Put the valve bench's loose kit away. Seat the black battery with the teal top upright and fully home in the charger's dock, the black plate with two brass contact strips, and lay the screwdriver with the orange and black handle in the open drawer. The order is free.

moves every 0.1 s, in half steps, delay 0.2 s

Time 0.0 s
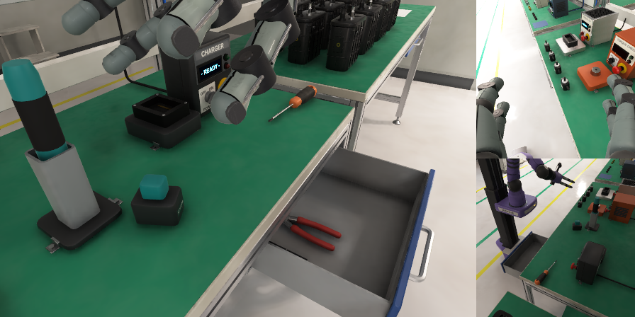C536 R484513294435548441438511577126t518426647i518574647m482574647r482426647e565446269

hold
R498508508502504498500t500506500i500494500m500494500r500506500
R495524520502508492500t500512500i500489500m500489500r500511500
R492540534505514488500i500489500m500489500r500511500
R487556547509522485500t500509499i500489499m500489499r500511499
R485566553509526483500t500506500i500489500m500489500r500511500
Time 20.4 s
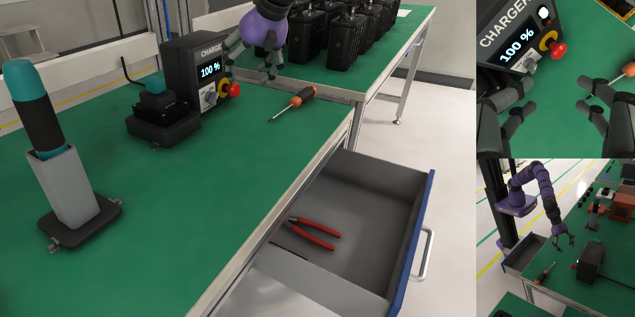C536 R503560415473588540596520522054t518465647i518535646m482536646r482465647e532485309

R550514531496536504500
R548514535496536504500
R548516535496536504500
R548514535496534506500
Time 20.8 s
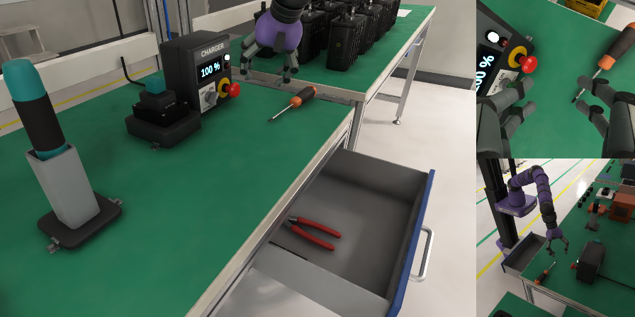C536 R513563421481589542597523495054t518465647i518535646m482535646r482465646e533491313

R546514533498534506500
R546514533498536504500
R544514531500536504500
R546514531500534506500
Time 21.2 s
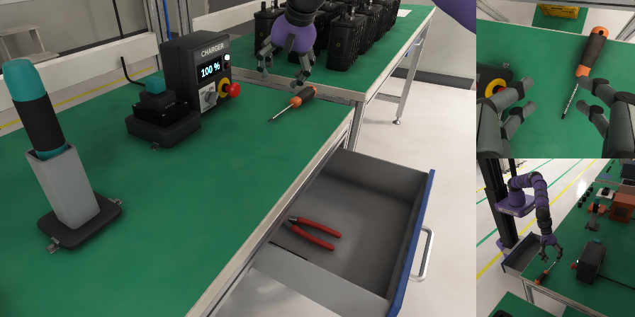C536 R524566429489590543591526468054t518465647i518535646m482535646r482465647e535498319

R546510527500532506500
R536512526500530504500
R525510520502522504500
R519506513502516502500
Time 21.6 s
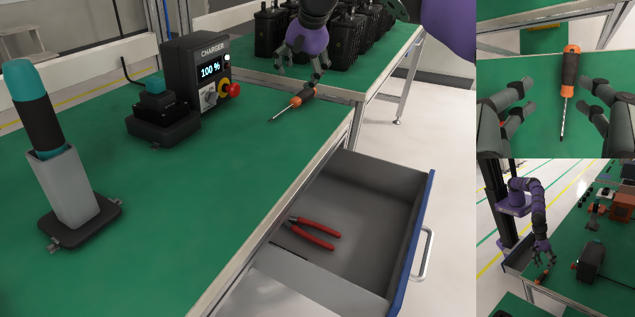C536 R535569436497590544579529446054t518465647i518535646m482536646r482465646e539505325

R510502507
R502502504500502500500
hold
hold
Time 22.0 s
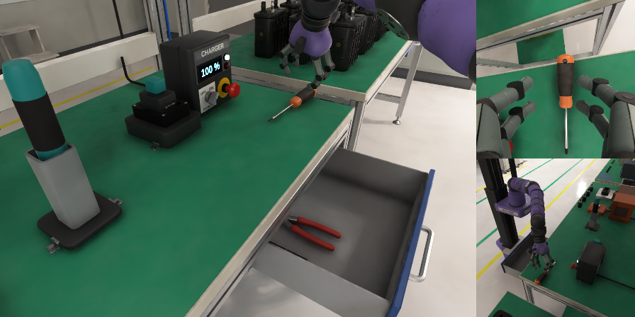C536 R538571439500589545573531438054t518465647i518535646m482535646r482465646e542509327

hold
hold
R504498500
R506500502
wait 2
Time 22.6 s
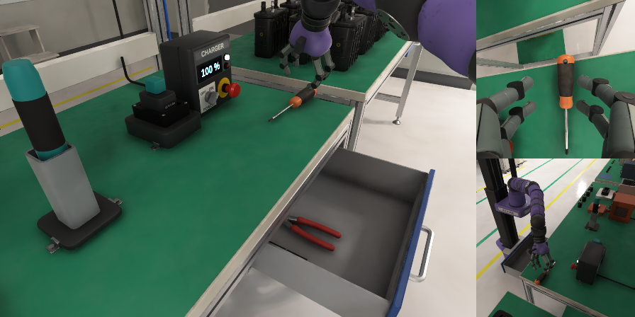C536 R538571439500589545572531438054t518465647i518535646m482536646r482465646e542510328

hold
R502510504t500503500i500497500m500497500r500503500
R506522506t500505499i500493499m500493499r500507499
R507532508500498500500t500502500i500498500m500498500r500502500
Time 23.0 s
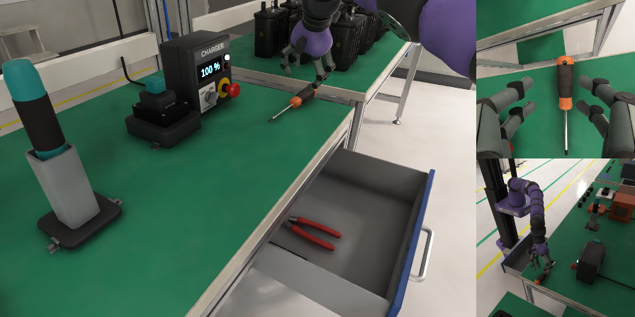C536 R538571439500589545572531438054t518465647i518535646m482535646r482465646e542510328

R507532508t500504499i500495499m500495499r500505499
R510532507t500500501i500501501m500501501r500499501
R510530507
R504526508500498500500
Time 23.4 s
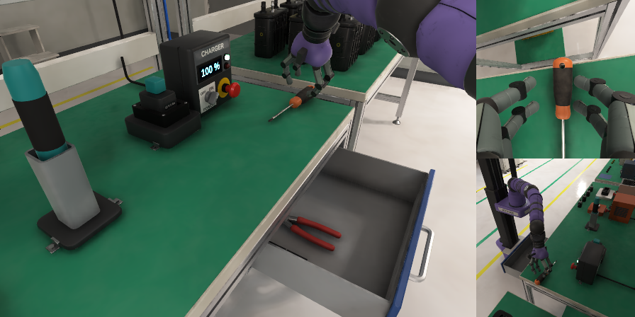C536 R540578441500589545573531439045t518469646i518530646m482531646r482470646e544514330

R504522508t500503500i500497500m500497500r500503500
R504516504t500504499i500496499m500496499r500504499
R504510502t500509497i500488497m500488497r500512497
Rt500502500i500498500m500498500r500502500
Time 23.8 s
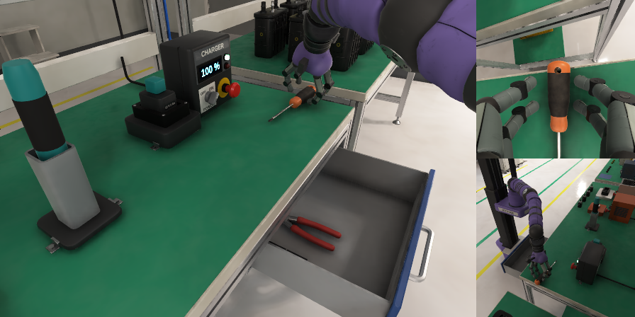C536 R541584442499589545574531440045t518470647i518531647m482531647r482469647e546519331

hold
Rt500497501
R498500498
R498500498r500499500
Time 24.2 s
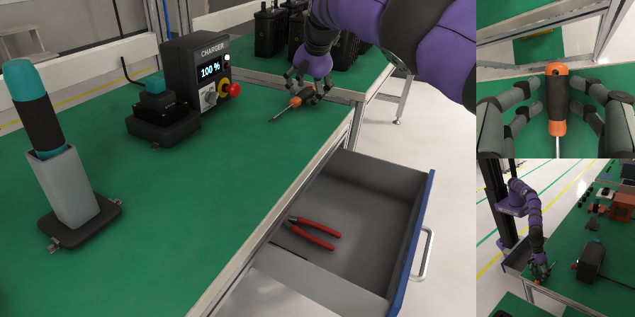C536 R541585443499589545574531440037t518473647i518527646m482527646r482474646e547520332

hold
hold
Rm500502500
Rt500505500i500495500m500496500r500505500
hold
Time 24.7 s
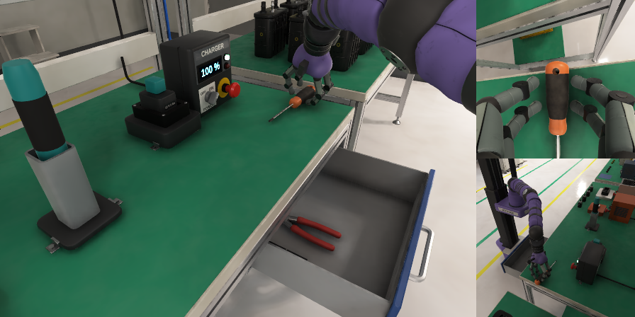C536 R541584442499589545574531440039t518472646i518527647m482527646r482472647e546519332

Ri500495500r500505500
Rt500505500i500495500m500496500r500505500
R498500500i500495500m500496500r500505500
Rt500504500i500495500m500496500r500505500
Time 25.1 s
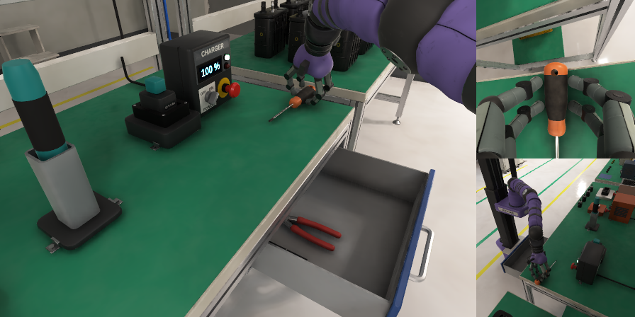C536 R542585442499589545574531440030t518477646i518523647m482524646r482477647e547519332

R498500500t500505500i500499500m500501500r500500499
R498500500i500501500m500501500
R500500500500502500500t500503499i500493498m500493498r500507498
Rt500510495i500480492m500480493r500520493
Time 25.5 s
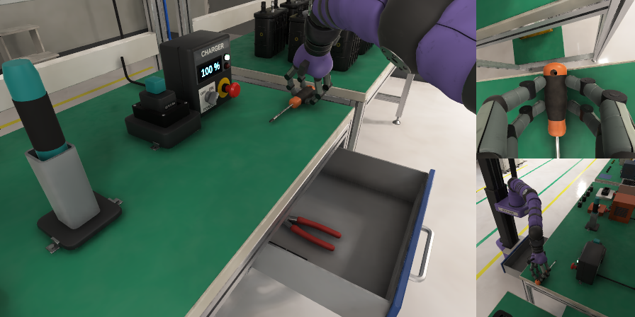C536 R541585442499589545574531440023t518481647i518520647m482522647r482478647e546519332

Rt500514493i500473488m500473489r500526490
Rt500515494i500476490m500476491
R504490500i500478491
R504476498
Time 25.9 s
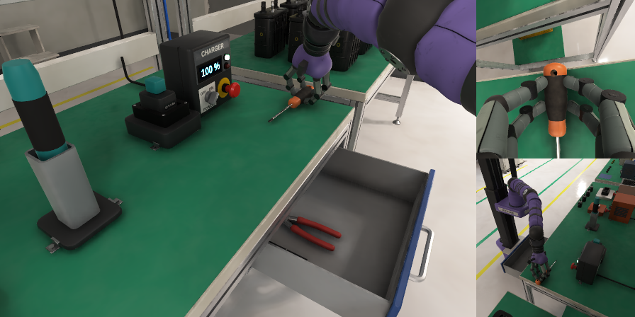C536 R541585442500589545573531439018t518483646i518517646m482521646r482480646e546519332

R509456489m500476490e485468487
R516440469498498498500t500513495
R527436450496496494500t500515494i500475489m500472488r500527489
R542450432495496492500t500517492i500472486m500470486r500530486
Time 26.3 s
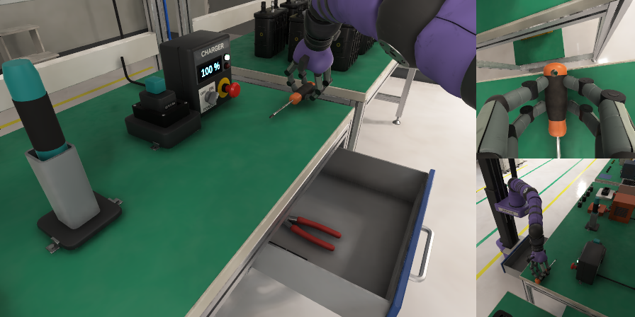C536 R541580442500589545573531439017t519484646i518518646m482521646r482480646e545516331

R551468419493498492500t500519491i500469484m500467484r500532484
R554484409493498492500
R554496405493496492500
R554502403493496492500
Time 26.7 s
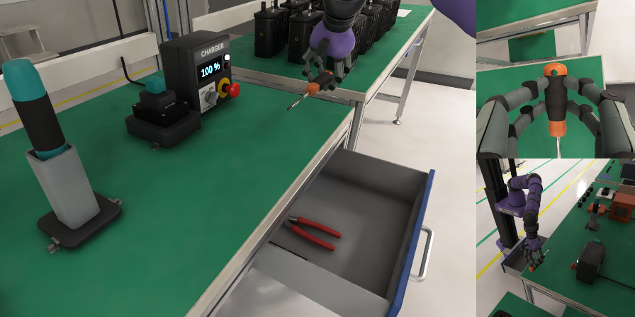C536 R550569427503591542576525440017t519484645i518517646m482521646r482480646e538497320

R556506405493496492500
R554512407493496490500
R545526413493496492500
R537544424492496494500
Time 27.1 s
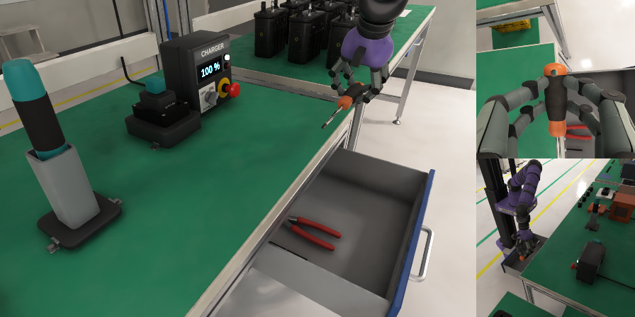C536 R562570407507592538579518442017t519484645i518517646m482521646r482480646e536482309

R530552442494498494500
R521548459494498494500
R513532477
R507514490
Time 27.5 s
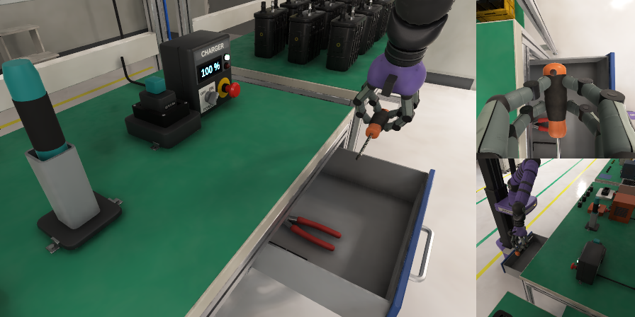C536 R571578390511593534582511443013t519487644i518516646m482520646r482480646e537475303

hold
R502498500
hold
R502508502
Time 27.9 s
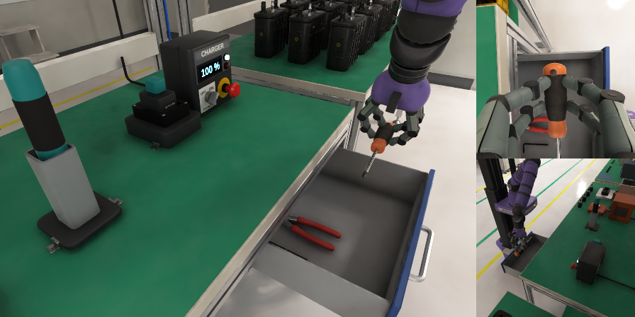C536 R572583387513594533582509444013t519487644i518516646m482520646r482480646e537476304

R502526502
R502548502
R504566502
R504580502
